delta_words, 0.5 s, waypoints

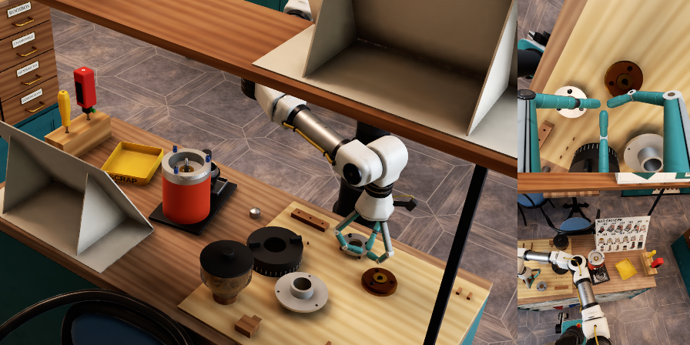R 315 1110 1224, 0 100 0, -52 1 -85, 13, tips 0 -13 167, 11 6 167, -11 7 167. Base. Camera 1991, 4 58 81, 100 -6 0

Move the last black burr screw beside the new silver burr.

R right 14 down 18 near 60 tipnear 1 ccw 40 open 1t500500500i500500500m500500500 B500500500
